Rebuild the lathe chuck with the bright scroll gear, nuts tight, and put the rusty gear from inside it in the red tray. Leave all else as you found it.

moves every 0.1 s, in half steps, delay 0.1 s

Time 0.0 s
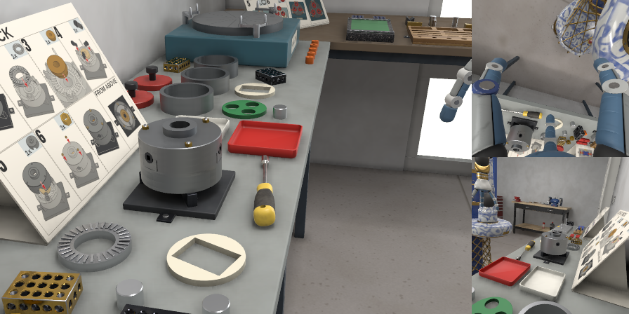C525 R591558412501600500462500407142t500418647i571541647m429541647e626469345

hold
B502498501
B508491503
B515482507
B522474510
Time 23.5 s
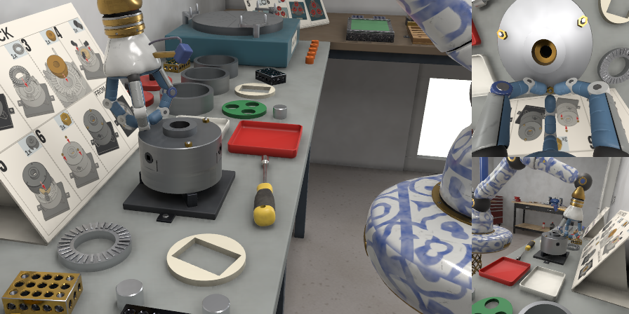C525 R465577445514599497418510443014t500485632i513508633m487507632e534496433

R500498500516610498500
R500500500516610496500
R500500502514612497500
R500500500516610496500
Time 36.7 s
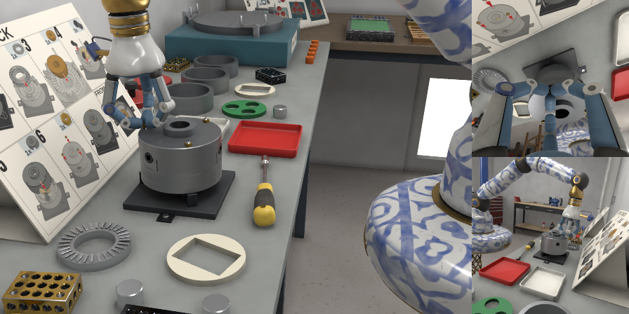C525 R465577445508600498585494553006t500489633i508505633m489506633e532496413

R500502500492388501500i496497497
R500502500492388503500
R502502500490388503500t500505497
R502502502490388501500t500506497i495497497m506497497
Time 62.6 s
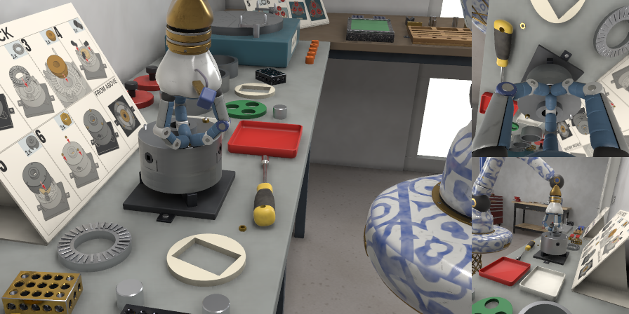C525 R484577428495599512400494507004t500490633i509504633m491506633e558477421

R500504502505386487500
R500504502505384487500
R500504502505384487500i491496494m507493494
R500504502505386487500
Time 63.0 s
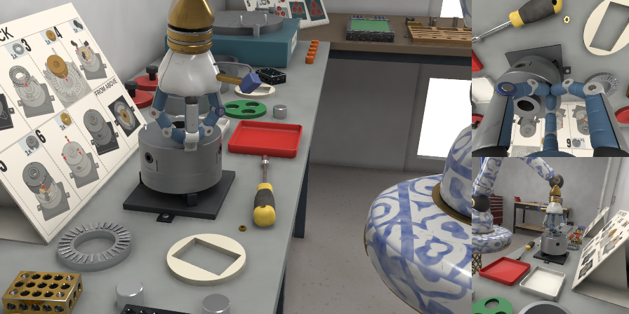C525 R484577428495599512430505428004t500490633i509504633m491506633e558477424

R500504502507386487500
R500502502505386487500
R500502502505384487500
R500504502505384487500
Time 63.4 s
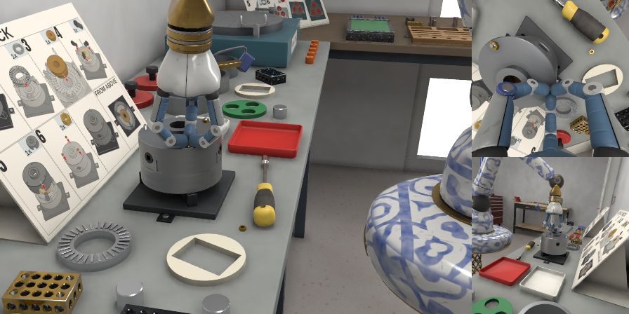C525 R484577428496599511510511401004t500490633i509504633m491506633e558477428

R500504502505394489500
R500502502503434494500
R500504500502476498500
R500504500500494498500
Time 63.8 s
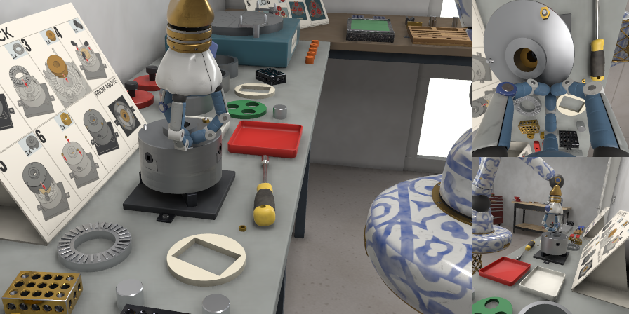C525 R484577429496599511573510432004t500490633i508504633m491506633e558478431

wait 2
R500500500500500500500
hold
Ri491497493m506493495
hold
Rt500506496i492497495m505494496
R500500500500506500500t500502499i497499498m502498499
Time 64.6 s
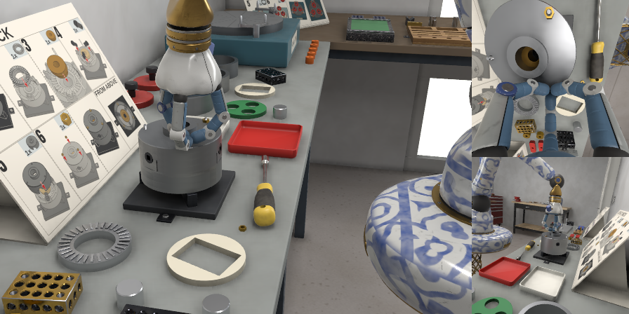C525 R484577429496599511574510434004t500490633i508504633m491506633e558478432

R500502500500516502500t500499500i501500500m500501500
R500500500499548506500i501501500m499501500
R500500502495588509500t500498500i502501500m498501500
R498498502495606511500t500497500i503502500m497501500
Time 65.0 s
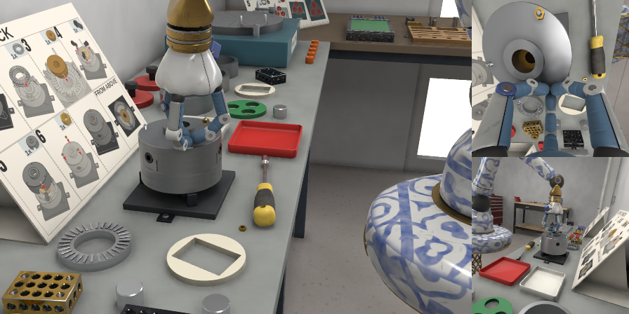C525 R484577429496599511560511421005t500489633i509504633m491506633e558478430

R498498500495610511500t500495500i505503500m496502500
R500500500495612511500i503502500
R500500500495612511500t500498500m498501500
R500500500495610511500t500500499
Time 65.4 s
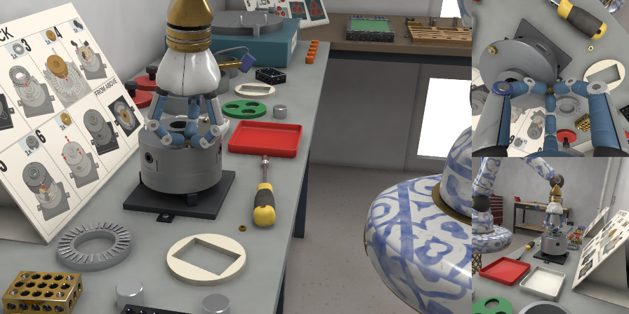C525 R484577429496599510481510402015t500484633i513507633m487508633e558477427

R500498500497610510500
R500498500497612510500
R500500500495610513500
R500500502495610513500
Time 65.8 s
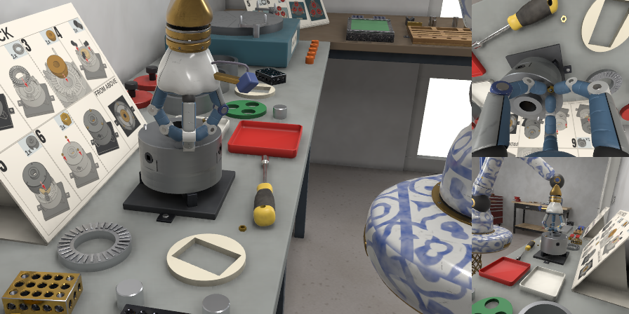C525 R484576429496599511413502451015t500484633i513507633m486508633e558477423

R500500502495610511500
R500500500495612511500
R500500500495612513500
R500500500495610513500
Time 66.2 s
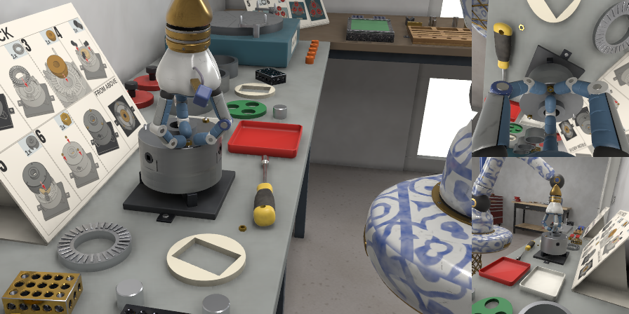C525 R484577429497599511406493533015t500484633i513507633m486508633e558477420

R500500500495610513500
R500500500495610513500
R500498500495612513500
R500498500495612511500
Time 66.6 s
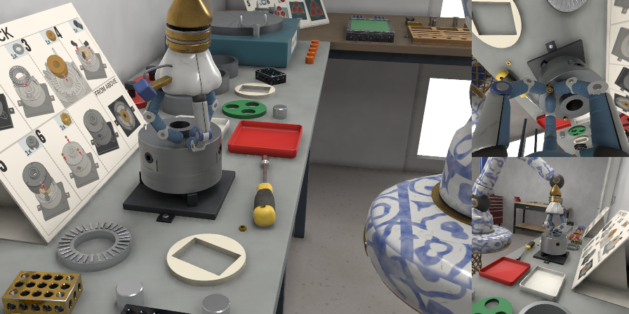C525 R484577429496599511464488593015t500484633i513507633m486508633e558477416

R500500500495610511500
R500500502497610512500
R500500502497610512500t500502500i498499500m502499500e501500492
R500502500495610513500t500505500i495498500m505497500
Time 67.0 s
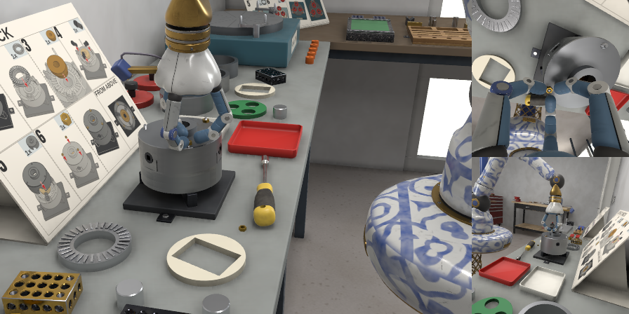C525 R484577429497599511548492587015t500484633i513507633m486508633e557477413

R500502500495608513500
R500502500497574508500t500505500i495497499m505497499
R500502500498524502500t500504500i495497499m500499499
R500502500502466496500t500499500
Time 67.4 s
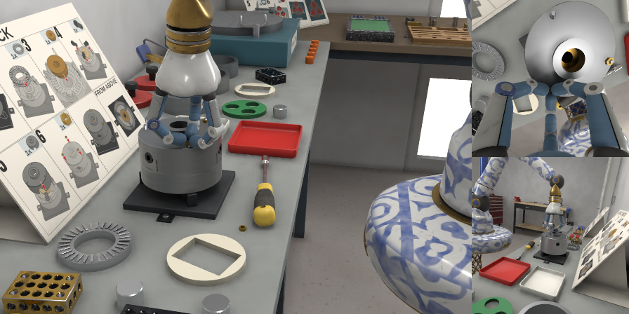C525 R484577428496599511594500533006t500489633i508505633m490507633e557477411

R500502502505416489500t500501499i498499498m502498498
R500502500505390487500t500503497i496497496m506497496
R500502500503384488500t500505497i495497496m507497496
R502502500503384488500t500505497i494496495m507496496
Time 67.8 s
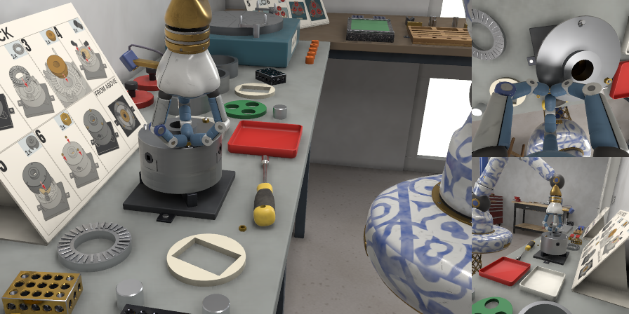C525 R484577429497599511567494574005t500489633i507505633m490506632e557477413

R502502500505386487500t500506497i493496495m507495496
R502502502505386487500i492496494
R502502502503386488500
R502502502503388488500
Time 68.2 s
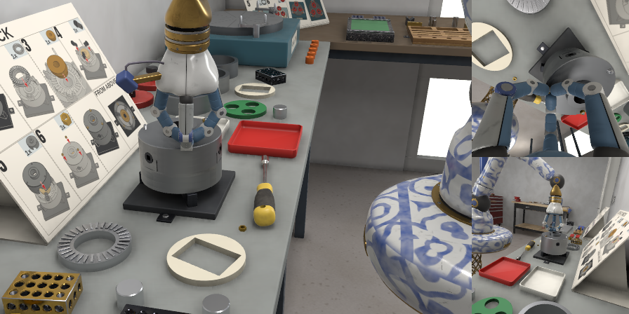C525 R484577428497599511485489598005t500489633i508504633m491506633e557477416

R502502502505386489500
R502502502505386489500
R502502504503386488500
R502504504503386488500
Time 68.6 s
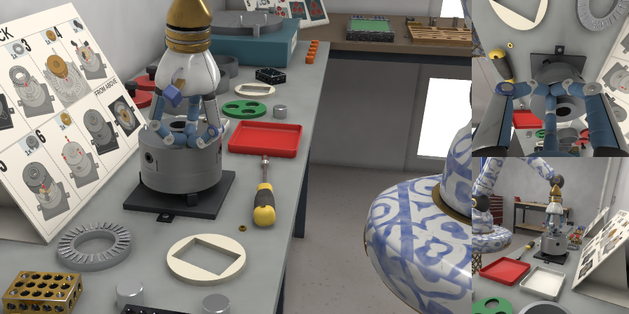C525 R484577428496599510415491551004t500489633i508504633m491506633e558477419

R502504504505386489500
R502504504505386489500
R500504504503388488500
R500504504503386490500
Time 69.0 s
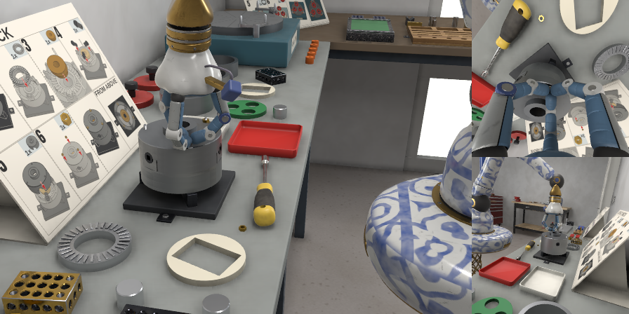C525 R484577428496599510405499468004t500490633i508505632m491506633e558477423

R500504504505386489500
R500504504505386489500
R500504504503386490500
R500504502503386492500
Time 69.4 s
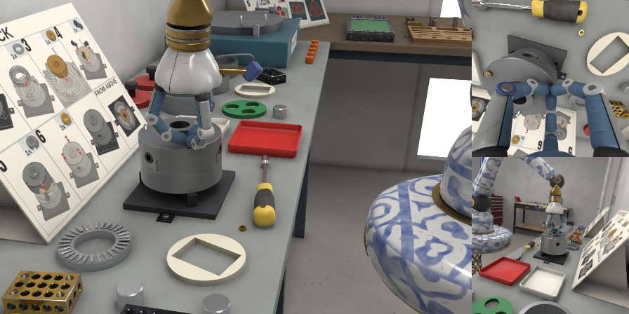C525 R484577428497600509464507407005t500490633i508504633m491506633e558477427

R500504502503386492500
R498502502503386490500
R498502502503390492500
R500504502504426496500
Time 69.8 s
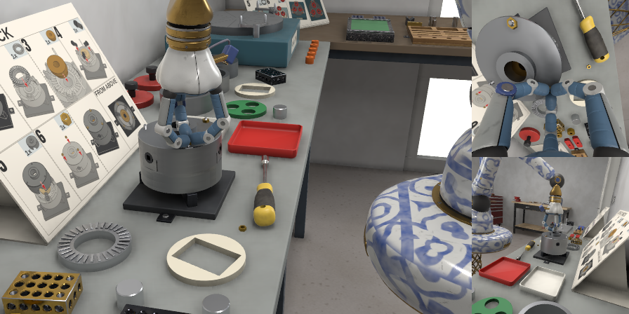C525 R484577428497600508548508413004t500490633i508504633m491506633e558478431

R500504502502470498500
hold
hold
R500502500500508500500t500505496i493496495m505496497
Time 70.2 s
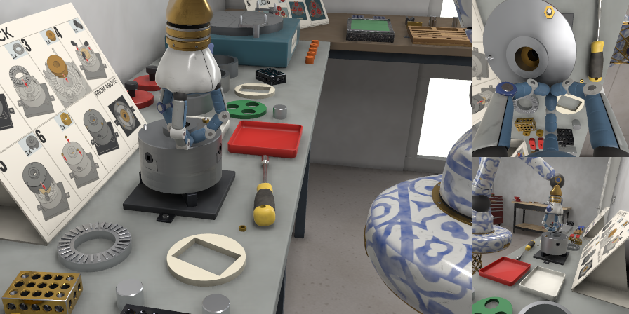C525 R484577429497600508574507434004t500490633i508504633m491506633e558479433

R500502502500522502500t500502499i497498498m502498499
R500500502498558504500t500499500i500501500m499500500
R500498502497594506500i501501500m499501500
R498498502497610506500t500498500i502501500m498501500
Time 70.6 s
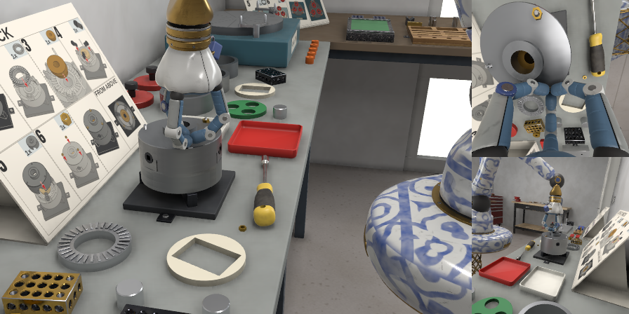C525 R484576428497600508558508419005t500490633i508504633m491506633e558478431

R500500500497612508500t500497500i503501500m498501500
R500500500497610508500t500496500i504502500m497502500
R500500500495610509500m498501500
R500500500495612509500m498500500
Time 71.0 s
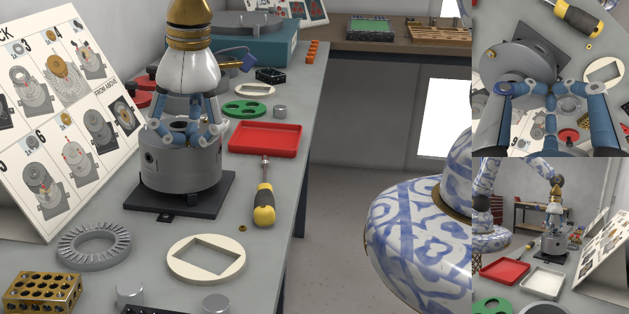C525 R484576429497600508477507403011t500486633i511506633m489508633e558477427

R500500500497612508500
R500498500497612508500
R500498500497612508500
R500500500497610508500
